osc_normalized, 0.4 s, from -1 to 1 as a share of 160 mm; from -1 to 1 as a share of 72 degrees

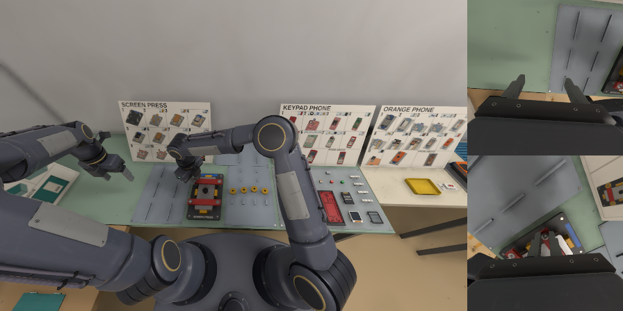R 386 192 55, 1 0 -100, 88 -47 1, 15. L 336 456 141, -1 0 -100, 0 -100 0, 82. Base. Camera 48 5 665, 62 2 -79, 3 -100 0

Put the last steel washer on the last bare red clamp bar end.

[0.000, 0.000, -0.001, 0.000, 0.000, 0.000, 0.26, 0.000, 0.000, 0.000, 0.000, 0.000, 0.000, -0.50, 0.000, 0.000, 0.000]
